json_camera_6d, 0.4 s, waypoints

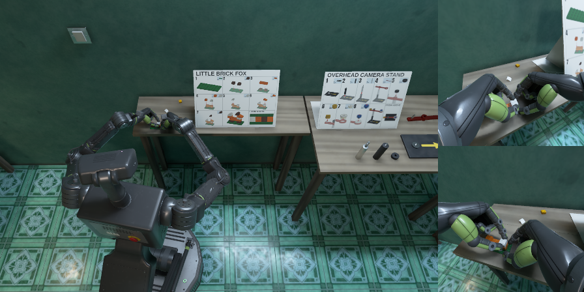R -299 -107 1639, -66 40 64, 2 -84 55, 8, tips 17 31 124, 16 65 126, 7 43 72, -10 40 64, -21 39 58. L -320 -122 1622, 59 46 66, -10 86 -51, 4, tips 17 -32 124, 16 -57 126, 6 -45 63, -10 -43 56, -22 -42 51. Base. Camera 2108, 0 -55 -84
{"right": {"position": [-0.299, -0.107, 1.639], "rotation": [-0.755, -0.367, -0.543, 0.015, -0.838, 0.546], "gripper": 0.008, "thumb": [0.017, 0.031, 0.124], "index": [0.016, 0.065, 0.126], "middle": [0.007, 0.043, 0.072], "ring": [-0.010, 0.040, 0.064], "little": [-0.021, 0.039, 0.058]}, "left": {"position": [-0.320, -0.122, 1.622], "rotation": [0.799, -0.235, -0.554, -0.102, 0.855, -0.508], "gripper": 0.004, "thumb": [0.017, -0.032, 0.124], "index": [0.016, -0.057, 0.126], "middle": [0.006, -0.045, 0.063], "ring": [-0.010, -0.043, 0.056], "little": [-0.022, -0.042, 0.051]}, "base": [0.000, 0.000, 0.000]}

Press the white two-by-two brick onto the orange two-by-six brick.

{"right": {"position": [-0.299, -0.105, 1.641], "rotation": [-0.758, -0.368, -0.539, 0.015, -0.835, 0.550], "gripper": 0.008, "thumb": [0.015, 0.029, 0.124], "index": [0.015, 0.064, 0.125], "middle": [0.007, 0.043, 0.073], "ring": [-0.010, 0.040, 0.065], "little": [-0.021, 0.039, 0.059]}, "left": {"position": [-0.321, -0.123, 1.621], "rotation": [0.838, -0.205, -0.506, -0.095, 0.858, -0.505], "gripper": 0.010, "thumb": [0.017, -0.027, 0.124], "index": [0.016, -0.062, 0.126], "middle": [0.006, -0.045, 0.063], "ring": [-0.010, -0.043, 0.056], "little": [-0.021, -0.042, 0.051]}, "base": [0.000, 0.000, 0.000]}
